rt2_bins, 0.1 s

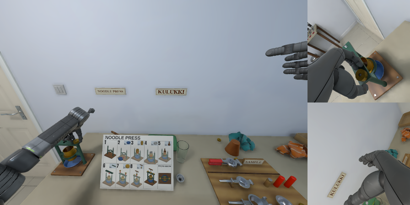R 354 -298 695, 87 45 -21, 43 -89 -15, 96, tips 15 -12 123, 21 106 124, 4 106 125, -13 107 122, -28 104 102. L 563 491 226, 1 0 -100, -18 -98 0, 43, tips 15 -18 124, 24 -76 125, 7 -76 125, -10 -41 66, -21 -39 59. Base. Camera 85 3 693, 91 2 -40, 2 -100 0

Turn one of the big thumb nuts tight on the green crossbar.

0 128 128 128 128 128 128 0 128 128 128 128 128 128 128 128 128 128 128 128 128 128 128 128 128 128 128 128 128 150 128 125 128 128 130 128 128 130 128 128 128 128 128 128 128 128 128 128
